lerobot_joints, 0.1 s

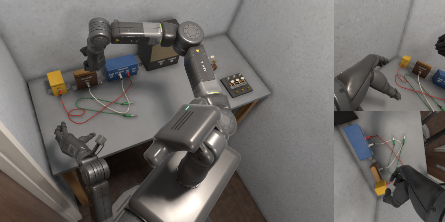R joints 105 39 -96 87 -89 80 43, 591 -202 1068, 79 9 -60, -60 -3 -80, 12, tips 17 28 107, 18 66 108, 6 44 74, -10 40 66, -21 39 60. L joints 5 6 -33 134 -16 -67 73, 424 14 976, 48 -63 -60, -87 -44 -23, 96, tips 15 12 123, 21 -106 124, 4 -106 125, -13 -107 122, -28 -104 102. Torso joints 311. Base. Camera 13 231 1854, 20 -50 -85, -79 -59 16
{"right_j1.pos": 105.2, "right_j2.pos": 38.6, "right_j3.pos": -96.3, "right_j4.pos": 86.7, "right_j5.pos": -89.2, "right_j6.pos": 79.6, "right_j7.pos": 43.5, "right_grip.pos": 13, "right_thumb_x.pos": 17.4, "right_thumb_y.pos": 27.7, "right_thumb_z.pos": 106.5, "right_index_x.pos": 17.6, "right_index_y.pos": 66.3, "right_index_z.pos": 108.1, "right_middle_x.pos": 6.2, "right_middle_y.pos": 43.9, "right_middle_z.pos": 74.4, "right_ring_x.pos": -9.7, "right_ring_y.pos": 40.1, "right_ring_z.pos": 66.1, "right_little_x.pos": -21.1, "right_little_y.pos": 38.8, "right_little_z.pos": 59.7, "left_j1.pos": 4.9, "left_j2.pos": 5.9, "left_j3.pos": -32.8, "left_j4.pos": 134.3, "left_j5.pos": -15.5, "left_j6.pos": -67.4, "left_j7.pos": 73.2, "left_grip.pos": 100, "left_thumb_x.pos": 15.1, "left_thumb_y.pos": 12.0, "left_thumb_z.pos": 123.1, "left_index_x.pos": 21.1, "left_index_y.pos": -105.7, "left_index_z.pos": 124.2, "left_middle_x.pos": 4.0, "left_middle_y.pos": -106.2, "left_middle_z.pos": 125.3, "left_ring_x.pos": -12.5, "left_ring_y.pos": -106.8, "left_ring_z.pos": 121.6, "left_little_x.pos": -28.2, "left_little_y.pos": -104.4, "left_little_z.pos": 102.2, "t1.pos": 310.6, "forward.pos": 0.0, "left.pos": 0.0, "turn_left.pos": 0.0}

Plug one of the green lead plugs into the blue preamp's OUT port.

{"right_j1.pos": 105.7, "right_j2.pos": 33.3, "right_j3.pos": -100.3, "right_j4.pos": 86.0, "right_j5.pos": -90.9, "right_j6.pos": 87.0, "right_j7.pos": 58.8, "right_grip.pos": 13, "right_thumb_x.pos": 17.4, "right_thumb_y.pos": 27.5, "right_thumb_z.pos": 106.5, "right_index_x.pos": 17.5, "right_index_y.pos": 66.3, "right_index_z.pos": 108.0, "right_middle_x.pos": 6.1, "right_middle_y.pos": 44.1, "right_middle_z.pos": 74.1, "right_ring_x.pos": -9.8, "right_ring_y.pos": 40.1, "right_ring_z.pos": 65.7, "right_little_x.pos": -20.8, "right_little_y.pos": 38.7, "right_little_z.pos": 59.7, "left_j1.pos": 4.9, "left_j2.pos": 5.9, "left_j3.pos": -32.8, "left_j4.pos": 134.3, "left_j5.pos": -15.5, "left_j6.pos": -67.4, "left_j7.pos": 73.2, "left_grip.pos": 100, "left_thumb_x.pos": 15.1, "left_thumb_y.pos": 12.0, "left_thumb_z.pos": 123.1, "left_index_x.pos": 21.1, "left_index_y.pos": -105.7, "left_index_z.pos": 124.2, "left_middle_x.pos": 4.0, "left_middle_y.pos": -106.2, "left_middle_z.pos": 125.3, "left_ring_x.pos": -12.5, "left_ring_y.pos": -106.8, "left_ring_z.pos": 121.6, "left_little_x.pos": -28.2, "left_little_y.pos": -104.4, "left_little_z.pos": 102.2, "t1.pos": 310.5, "forward.pos": 0.1, "left.pos": 0.0, "turn_left.pos": 0.0}
